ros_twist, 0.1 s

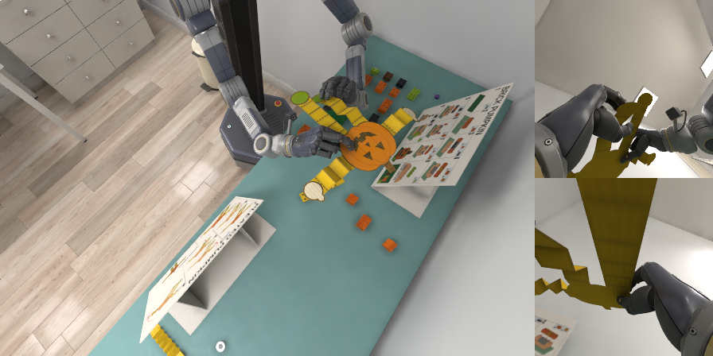R 714 -52 334, 72 69 -6, 10 -1 100, 0, tips 15 40 124, 24 49 125, 9 51 124, -9 40 60, -20 38 54. L 550 -7 298, 46 -85 27, 45 -3 -89, 21, tips 15 -29 124, 24 -65 125, 6 -64 125, -10 -41 66, -22 -39 59. Base. Camera 910 -362 920, -35 14 -93, 47 88 -4

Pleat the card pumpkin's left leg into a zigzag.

right_twist: {linear: {x: 0.000, y: 0.000, z: 0.000}, angular: {x: 0.00, y: 0.00, z: 0.00}}
right_gripper: {position: 0.000}
right_thumb: {thumb_x: 0.000, thumb_y: 0.000, thumb_z: 0.000}
right_index: {index_x: 0.000, index_y: 0.000, index_z: 0.000}
right_middle: {middle_x: 0.000, middle_y: 0.000, middle_z: 0.000}
right_ring: {ring_x: 0.000, ring_y: 0.000, ring_z: 0.000}
right_little: {little_x: 0.000, little_y: 0.000, little_z: 0.000}
left_twist: {linear: {x: -0.027, y: 0.001, z: -0.012}, angular: {x: 0.05, y: -0.17, z: 0.05}}
left_gripper: {position: 0.021}
left_thumb: {thumb_x: 0.000, thumb_y: 0.000, thumb_z: 0.000}
left_index: {index_x: 0.000, index_y: 0.000, index_z: 0.000}
left_middle: {middle_x: 0.000, middle_y: 0.000, middle_z: 0.000}
left_ring: {ring_x: 0.000, ring_y: 0.000, ring_z: 0.000}
left_little: {little_x: 0.000, little_y: 0.000, little_z: 0.000}
cmd_vel: {linear: {x: 0.000, y: 0.000}, angular: {z: 0.00}}
